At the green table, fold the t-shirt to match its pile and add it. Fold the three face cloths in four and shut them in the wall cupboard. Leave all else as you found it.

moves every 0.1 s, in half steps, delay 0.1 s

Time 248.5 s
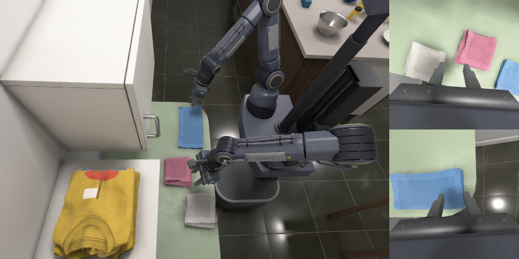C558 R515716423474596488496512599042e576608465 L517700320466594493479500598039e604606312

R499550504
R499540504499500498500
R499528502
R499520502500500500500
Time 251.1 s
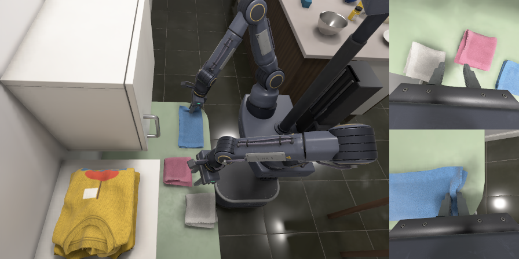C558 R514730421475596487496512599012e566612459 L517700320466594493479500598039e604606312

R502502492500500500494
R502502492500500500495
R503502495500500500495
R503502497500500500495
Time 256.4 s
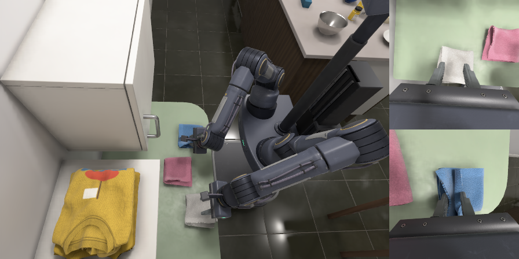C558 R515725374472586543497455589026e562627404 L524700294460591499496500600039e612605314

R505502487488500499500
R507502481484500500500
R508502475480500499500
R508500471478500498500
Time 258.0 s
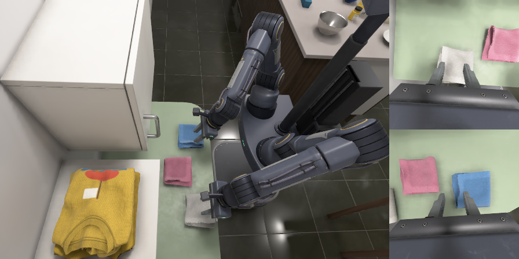C558 R518702368457590499496500600039e575608428 L524700294460591499496500600039e611605314

hold
hold
hold
R497480495499500504500
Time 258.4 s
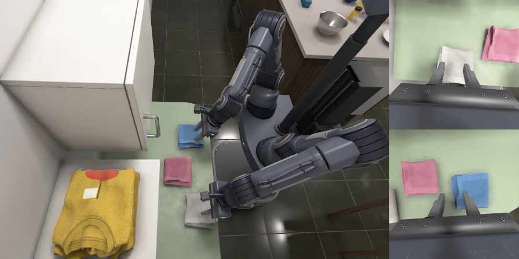C558 R518702369456590498496500600039e575608429 L524700294460591499496500600039e611605314

R494458490499498510503
R490434483498494516500
R487420478499494518500
R486410476499494520500
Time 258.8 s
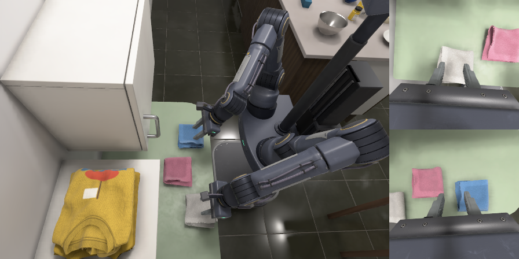C558 R515689365447585496493500600042e579606430 L524700294460591499496500600039e611605314

R486410476498494522500
R486408476496494522500
R484410473497492520500
R477414469497492518500e500500500
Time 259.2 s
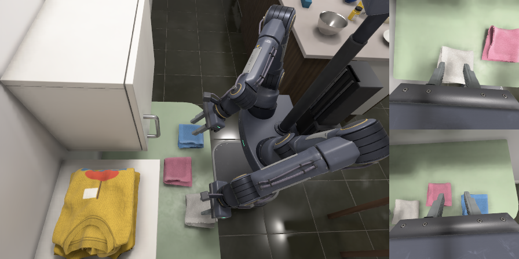C558 R512669359435576492488500599042e584604431 L524700294460591499496500600039e611605314

R470418465498490516503
R465422466498490516500
R467422467496490515500
R467420467496490514500
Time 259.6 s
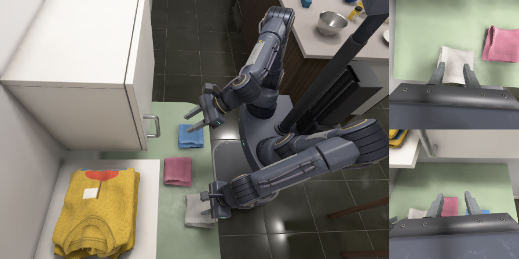C558 R504652351428568485480500598045e582605429 L524700294460591499496500600039e611605314

R465422466496490514500
R465422466496488514500
R469424467496488514500
R479444478497492512500
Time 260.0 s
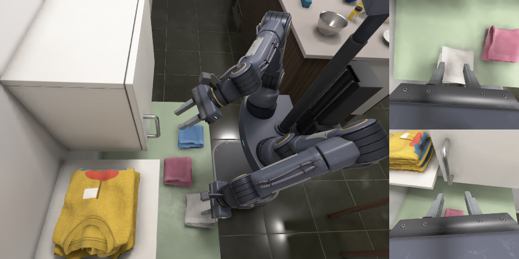C558 R497635343423560478472500596045e579607425 L524700294460591499496500600039e611605314

R487464486
R495484495
R500494500
hold
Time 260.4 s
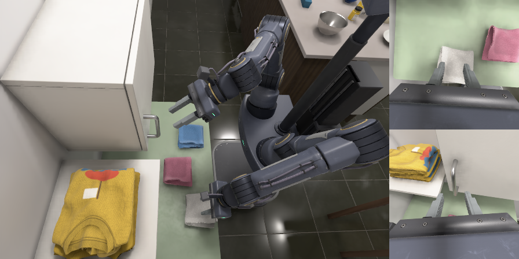C558 R494631341422558476471500596045e578608423 L524700294460591499496500600039e611605314

R503498503
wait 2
R496504501
R486510498499502502493
R476516496499504502500
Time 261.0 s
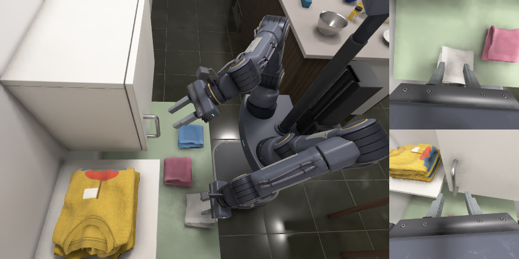C558 R493632340422558477471500596045e577609422 L524700294460591499496500600039e611605314

R471522492500506500489
R469524494500506500500
R470522494500504500500
R474518495
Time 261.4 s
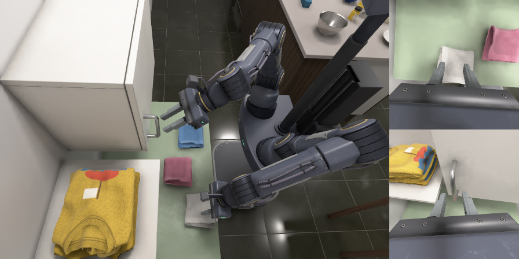C558 R486637338421558480475500597034e574612417 L524700294460591499496500600039e611605314

R480514497
R482514497
R482512497
R486510498
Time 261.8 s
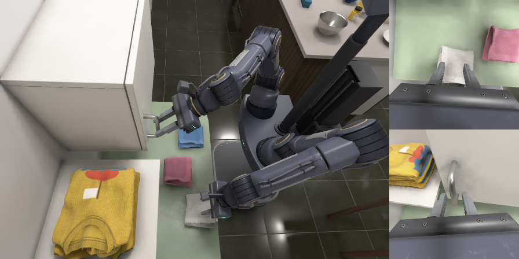C558 R481640337421558480475500597034e571615414 L524700294460591499496500600039e612605314

R494504500
R499500502
hold
R501498502500502500466
hold
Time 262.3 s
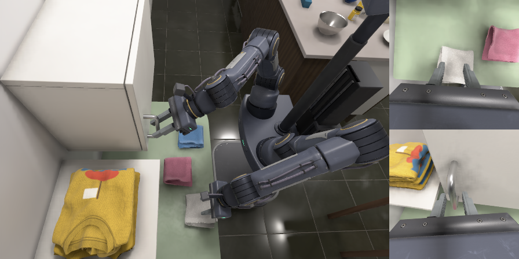C558 R480641337421558480475500597034e570616414 L524700294460591499496500600039e612605314

hold
hold
hold
hold
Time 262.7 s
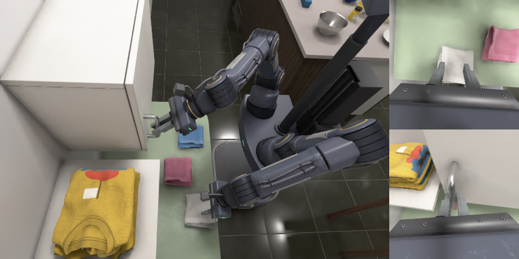C558 R480641337421558480476500597012e570616413 L524700294460591499496500600039e612605314

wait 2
R505498503
R507498504500498500500
R511498505
R515498506500498500500
R519498507
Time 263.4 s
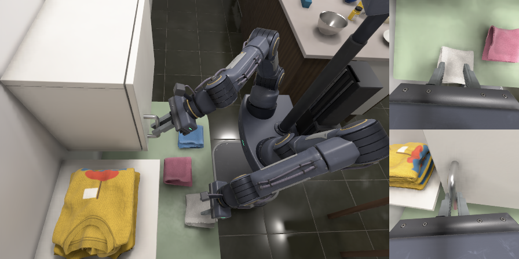C558 R480641337421558479475500597012e570615414 L524700294460592499496500600039e612605314

R523498508500498500500
R525498508500498500500
R521498507500498500500
R517498506
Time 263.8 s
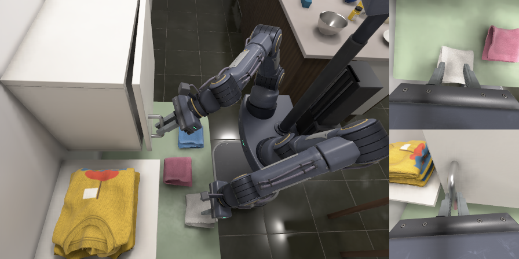C558 R484641337421557478473500596012e573612417 L524700294460591499496500600039e612605314

R518498509500498500500
R520498509
R524498510500498500500
R526498511500496500500
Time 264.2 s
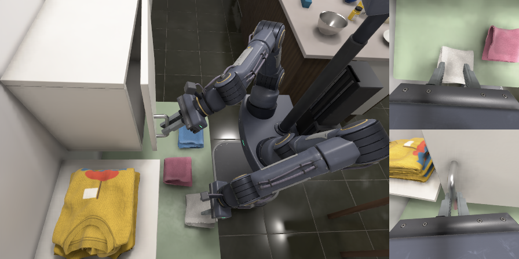C558 R488641338422557476471500596012e575610420 L524700294460591499496500600039e612605314

R530498512500496500500
R532498512500496500500
R531498514500496500500
R528498513
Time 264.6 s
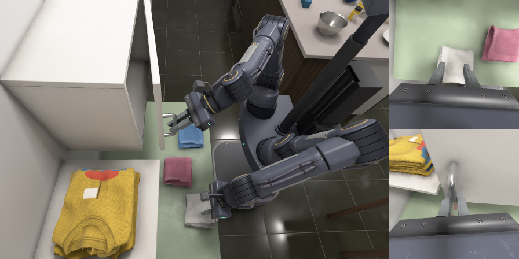C558 R494641339423557473467500594012e579607425 L524700294460591499496500600039e611605314

R524498512501498498500
R520498511
R516498510500498500500
R510498509
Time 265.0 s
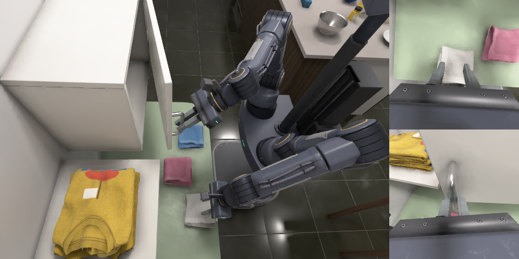C558 R499641341423558471465500594012e581606428 L524700294460591499496500600039e611605314

hold
hold
hold
R512498509500500500500
R526498513500498500500
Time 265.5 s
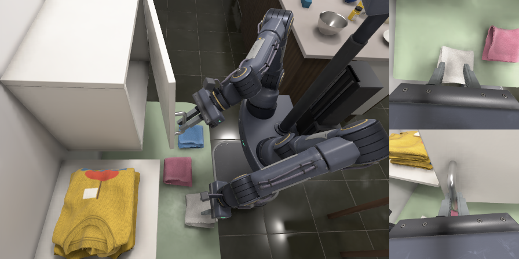C558 R500641341424557470464500593012e582605429 L524700294460591499496500600039e611605314

R541498519500494500500
R550498523500492500500
R553498526500492500500
R553498528500492500500
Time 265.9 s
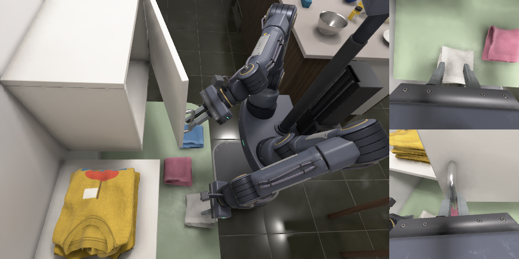C558 R509641344425557466459500591012e587602436 L524700294460591499496500600039e611605314

R554498531500492500500
R552498532500492500500
R549498533500492500500
R549498535500492500500
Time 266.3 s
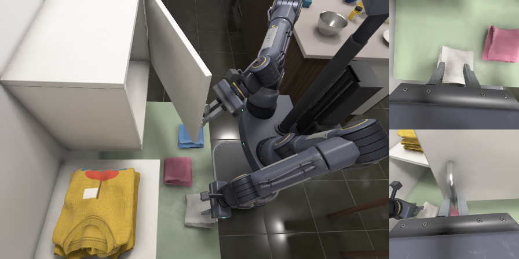C558 R520641350428557461453500588012e593600447 L524700294460591499496500600039e611605314

R548498537500492500500
R546498539500492500500
R545498541501492498500
R545498543501492498500
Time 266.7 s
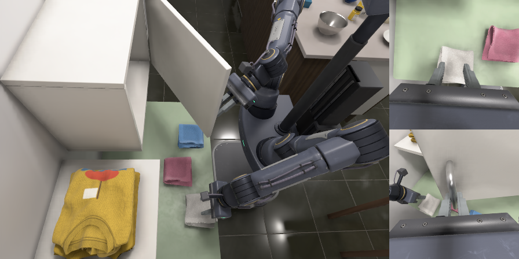C558 R530641357431557456446500584012e598600458 L524700294460591499496500600039e611605314

R542498544500492500500
R540498544500492500500
R539498547500492500500
R535498546500492500500
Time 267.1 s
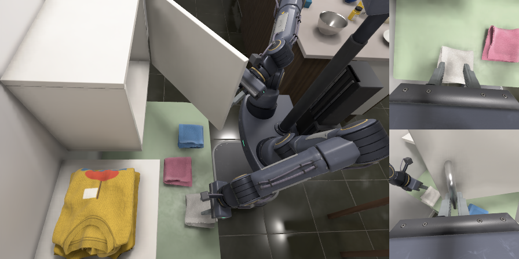C558 R539641366434558451440500580012e605602470 L524700294460591499496500600039e611605314

R526498536
R513498522500498500500
R505498512
hold
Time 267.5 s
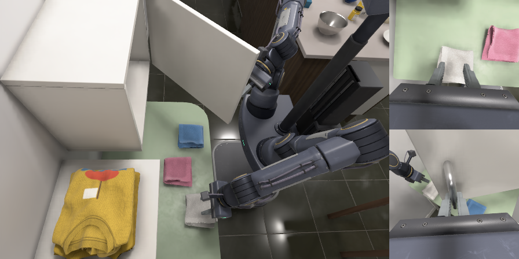C558 R545641372436558449437500578012e608604476 L524700294460591499496500600039e611605314

hold
R497498503
R498498506
R507498512500500500500
R515498522500498500500
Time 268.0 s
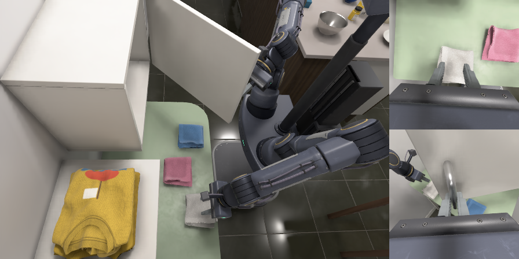C558 R545641373437558448437500577012e609605477 L524700294460591499496500600039e611605314

R525498538500494500500
R532498550500492500500
R533498556498492499500
R531498556498492499500
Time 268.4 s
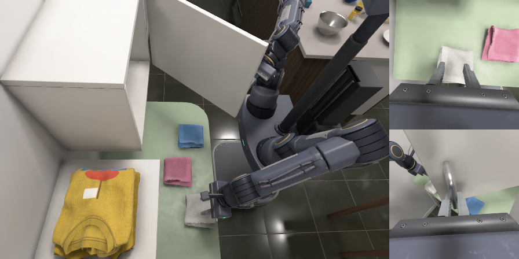C558 R552641382440558444432500573012e616610487 L524700294460591499496500600039e611605314

R529498557500492500500
R526498558500490500500
R524498558500490500500
R522498559500492500500
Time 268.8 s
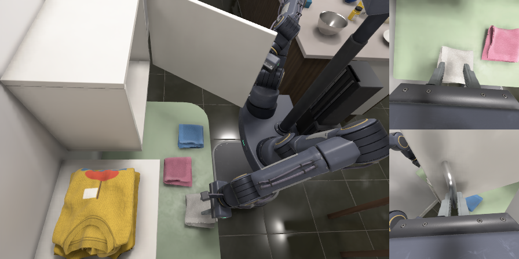C558 R558641394445557439426500567012e622620500 L524700294460591499496500600039e611605314

R519498561500492500500
R517498562500492500500
R515498562500492500500
R511498561500492500500
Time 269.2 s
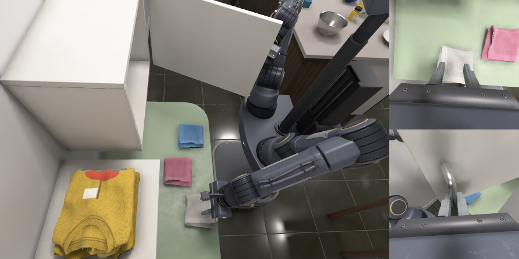C558 R563641407450557436421500561012e626632511 L524700294460591499496500600039e611605314

R509498560500492500500
R506498564500492500500e501560537
R504498563498492499500
R502498563500492500500
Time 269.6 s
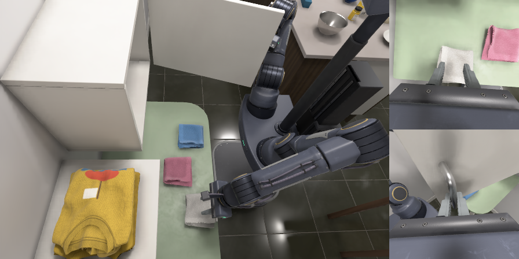C558 R566641420455557432416500555012e627645519 L524700294460591499496500600039e611605314

R498498562501492498500
R497498559501492498500
R495498544498496499500
R493498527498498499500
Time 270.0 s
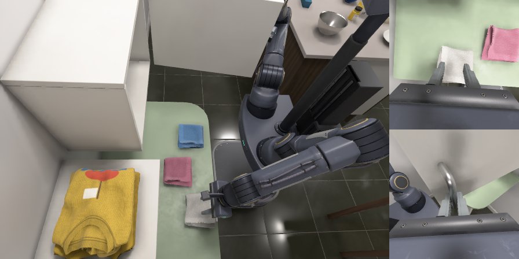C558 R566641432460557429413500549012e627655523 L524700294459591499496500600039e611605314

hold
R493498502
R494498500
hold
L499502502
L498512508497500495500
